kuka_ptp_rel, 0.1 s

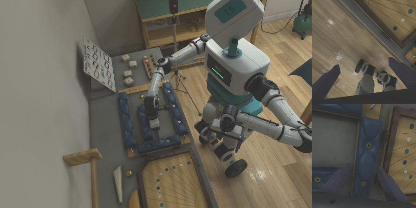R joints 81 4 -79 57 -98 80 -112, 573 44 72, 7 24 -97, 27 93 25, 74. L joints 118 76 -102 129 105 -97 90, 327 309 177, 0 0 -100, 60 -80 0, 128. Torso joints 348. Base. Camera 803 736 1242, -22 -61 -76, -89 45 -10

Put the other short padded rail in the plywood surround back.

R: PTP_REL {A1 0.72, A2 1.21, A3 0.32, A4 1.06, A5 0.41, A6 1.36, A7 3.90}
L: PTP_REL {A1 0.04, A2 -0.02, A3 0.03, A4 0.06, A5 0.04, A6 -0.03, A7 0.09}
